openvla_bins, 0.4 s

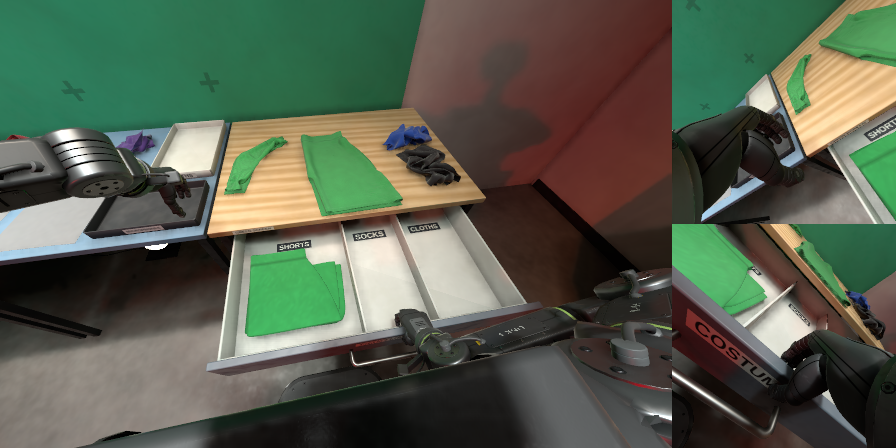R 171 275 575, 0 61 79, -17 -78 60, 24, tips 13 21 104, 18 58 106, 4 56 105, -10 58 102, -23 60 92. L -335 -46 490, 0 61 79, 26 76 -59, 45, tips 12 -11 105, 18 -68 105, 3 -68 105, -11 -69 102, -23 -71 92. Base. Head -10 52. Camera 725, 0 -61 -79

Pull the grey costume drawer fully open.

128 129 128 128 128 128 74 128 126 128 128 129 128 128 132 129 128 130 128 128 130 128 128 128 128 128 128 128 142 128 128 128 128 128 128 128 128 128 128 128 128 128 128 128 128 128 128 128 128
